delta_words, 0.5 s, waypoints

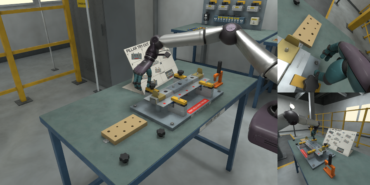R 9 479 1033, 0 100 0, -77 0 -64, 37, tips 22 24 124, 24 76 125, 6 77 125, -10 40 66, -22 39 59. Base. Camera 591, -2 45 89, 100 4 0

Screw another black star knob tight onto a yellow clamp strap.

R right 46 down 3 away 7 ccw 18 open 9t490490501i500500500m500500500r500500499l500500500 B501500499
